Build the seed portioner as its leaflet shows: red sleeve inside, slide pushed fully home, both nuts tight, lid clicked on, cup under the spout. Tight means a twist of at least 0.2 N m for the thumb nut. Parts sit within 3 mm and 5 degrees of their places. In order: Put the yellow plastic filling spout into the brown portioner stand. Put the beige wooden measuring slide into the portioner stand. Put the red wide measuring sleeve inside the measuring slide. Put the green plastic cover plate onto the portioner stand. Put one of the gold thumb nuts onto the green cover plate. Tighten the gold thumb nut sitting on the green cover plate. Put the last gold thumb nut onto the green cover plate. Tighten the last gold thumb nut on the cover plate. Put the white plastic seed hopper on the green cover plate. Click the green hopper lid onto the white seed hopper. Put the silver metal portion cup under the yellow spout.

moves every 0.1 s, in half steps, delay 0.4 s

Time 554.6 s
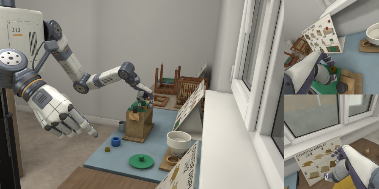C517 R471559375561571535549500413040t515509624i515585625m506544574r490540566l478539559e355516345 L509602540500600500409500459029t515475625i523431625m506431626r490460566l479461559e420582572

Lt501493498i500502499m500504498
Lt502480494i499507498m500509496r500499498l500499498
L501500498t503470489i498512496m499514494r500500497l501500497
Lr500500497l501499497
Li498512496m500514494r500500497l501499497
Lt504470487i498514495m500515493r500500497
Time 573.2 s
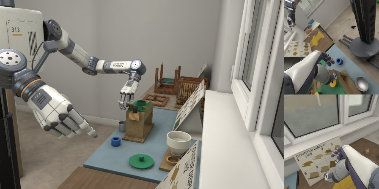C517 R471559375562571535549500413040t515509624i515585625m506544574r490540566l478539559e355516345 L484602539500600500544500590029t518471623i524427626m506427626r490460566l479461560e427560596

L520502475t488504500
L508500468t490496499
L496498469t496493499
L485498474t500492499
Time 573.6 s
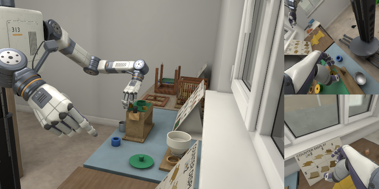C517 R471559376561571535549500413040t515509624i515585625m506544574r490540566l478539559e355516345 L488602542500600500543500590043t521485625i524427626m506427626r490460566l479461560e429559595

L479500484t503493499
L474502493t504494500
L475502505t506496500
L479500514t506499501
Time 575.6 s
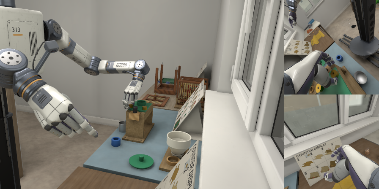C517 R471559375561571535549500413040t515509624i515585625m506544574r490540566l478539559e355516345 L489602542500600500544500590044t511487624i524427626m506427626r490460566l479461560e430559594

L489500469t504488499
L479498475t506489499
L474500486
L475500496t502502501
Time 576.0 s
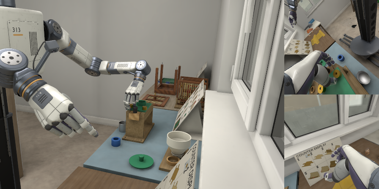C517 R471559375561571535549500413040t515509624i515585625m506544574r490540566l478539559e355516345 L491602539500600500544500590042t509484624i524427626m506427626r490460566l479461560e431560592

L479500509t501505501
L484500517t500505501
L492500523t500504500
L499500527
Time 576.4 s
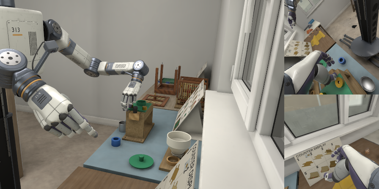C517 R471559375561571535549500413040t515509624i515585625m506544574r490540566l478539559e355516345 L487602535500600500544500590030t514472623i524427626m506427626r490460566l479461560e431561592

L512502529t501506501
L522502527t500509501
L529502518t498511502
L533502506t494513502
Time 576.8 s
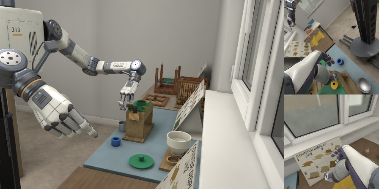C517 R471559375561571535549500413040t515509624i515585625m506544574r490540566l478539559e355516345 L484602538500600500544500590031t515473624i524427626m506427626r490460566l479461560e427560595

L532502492t491512501
L526502480
L515502472t488500499
L502500467t492495499
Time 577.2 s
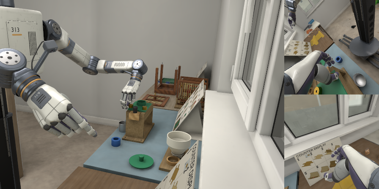C517 R471559375562571535549500413040t515509624i515585625m506544574r490540566l478539559e355516345 L486602542500600500544500590033t523476624i524427626m506427626r490460566l479461560e428559596

L488498471t496492499
L480498478t501492500
L477500488t503493500
L476502498t505494500
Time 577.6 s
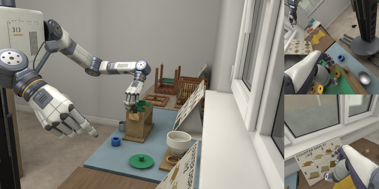C517 R472559375561571535549500413040t515509624i515585625m506544574r490540566l478539559e355516345 L491602539500600500544500590046t511488625i524427626m506427626r490460566l479461560e431560592

L477502508t506497500
L482500517t506499500
L491500525t505501500
L501500528t503502500
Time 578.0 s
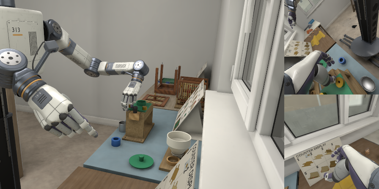C517 R471559375561571535549500413040t515509624i515585625m506544574r490540566l478539559e355516345 L487602535500600500544500590037t509479624i524427626m506427626r490460566l479461560e431561592

L512502529t502504501
L521502525t500506501
L528502515t498509502
L531502505t495512502
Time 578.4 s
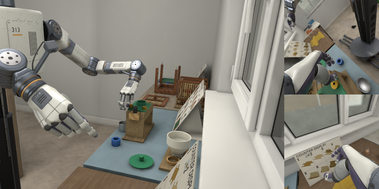C517 R471559375561571535549500413040t515509624i515585625m506544574r490540566l478539559e355516345 L484602538500600500544500590031t516474623i524427626m506427626r490460566l479461560e427560595

L529502493t492511501
L526502480t489509501
L516500470t488502500
L505498466t489495499
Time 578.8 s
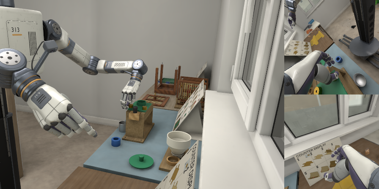C517 R471559375562571535549500413040t515509624i515585625m506544574r490540566l478539559e355516345 L486602542499600500544500590031t524474624i524427626m506427626r490460566l479461560e428559595

L490498468t492490499
L480498474t497488499
L474500484t502490499
L475500496t504493499
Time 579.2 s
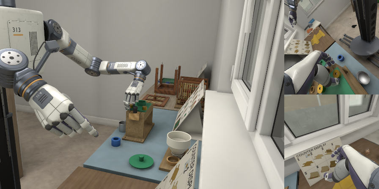C517 R472559375561571535549500413040t515509624i515585625m506544574r490540566l478539559e355516345 L490602539500600500543500590048t514491625i524427626m506427626r490460566l479461560e431560592

L479500509t505498500
L483500518t505501501
L492500523
L501502528t503504501
